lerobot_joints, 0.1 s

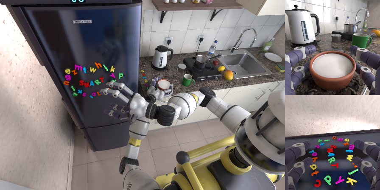R joints 82 -10 -72 106 12 -67 70, 578 443 358, 63 78 -7, 11 0 99, 129, tips 29 -77 235, 29 78 235, -29 78 235, -29 -78 235. L joints 33 7 -31 98 -131 39 -110, 867 -107 43, 61 -79 -9, -79 -61 0, 100, tips 29 63 234, 29 -62 234, -29 -75 234, -29 75 234. Torso joints 578. Camera 35 468 1023, 59 -26 -76, -33 -94 6
{"right_j1.pos": 82.2, "right_j2.pos": -9.7, "right_j3.pos": -71.6, "right_j4.pos": 106.1, "right_j5.pos": 12.2, "right_j6.pos": -66.6, "right_j7.pos": 69.8, "right_grip.pos": 64, "right_thumb_x.pos": 29.5, "right_thumb_y.pos": -77.3, "right_thumb_z.pos": 235.1, "right_index_x.pos": 29.5, "right_index_y.pos": 77.6, "right_index_z.pos": 234.9, "right_middle_x.pos": -29.5, "right_middle_y.pos": 78.5, "right_middle_z.pos": 234.7, "right_ring_x.pos": -29.5, "right_ring_y.pos": -77.9, "right_ring_z.pos": 235.0, "left_j1.pos": 32.6, "left_j2.pos": 7.3, "left_j3.pos": -30.7, "left_j4.pos": 97.9, "left_j5.pos": -130.6, "left_j6.pos": 39.4, "left_j7.pos": -110.4, "left_grip.pos": 50, "left_thumb_x.pos": 29.5, "left_thumb_y.pos": 63.1, "left_thumb_z.pos": 234.2, "left_index_x.pos": 29.5, "left_index_y.pos": -62.4, "left_index_z.pos": 234.2, "left_middle_x.pos": -29.5, "left_middle_y.pos": -75.0, "left_middle_z.pos": 234.5, "left_ring_x.pos": -29.5, "left_ring_y.pos": 75.3, "left_ring_z.pos": 234.5, "t1.pos": 578.3}

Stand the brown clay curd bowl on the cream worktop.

{"right_j1.pos": 82.2, "right_j2.pos": -9.7, "right_j3.pos": -71.6, "right_j4.pos": 106.1, "right_j5.pos": 12.2, "right_j6.pos": -66.7, "right_j7.pos": 69.8, "right_grip.pos": 64, "right_thumb_x.pos": 29.5, "right_thumb_y.pos": -78.1, "right_thumb_z.pos": 235.3, "right_index_x.pos": 29.5, "right_index_y.pos": 77.8, "right_index_z.pos": 234.9, "right_middle_x.pos": -29.5, "right_middle_y.pos": 78.8, "right_middle_z.pos": 234.8, "right_ring_x.pos": -29.5, "right_ring_y.pos": -78.2, "right_ring_z.pos": 235.0, "left_j1.pos": 32.6, "left_j2.pos": 7.3, "left_j3.pos": -30.7, "left_j4.pos": 98.0, "left_j5.pos": -130.6, "left_j6.pos": 39.4, "left_j7.pos": -110.4, "left_grip.pos": 51, "left_thumb_x.pos": 29.5, "left_thumb_y.pos": 66.2, "left_thumb_z.pos": 234.2, "left_index_x.pos": 29.5, "left_index_y.pos": -66.1, "left_index_z.pos": 234.2, "left_middle_x.pos": -29.5, "left_middle_y.pos": -16.6, "left_middle_z.pos": 223.5, "left_ring_x.pos": -29.5, "left_ring_y.pos": 16.3, "left_ring_z.pos": 223.5, "t1.pos": 578.3}
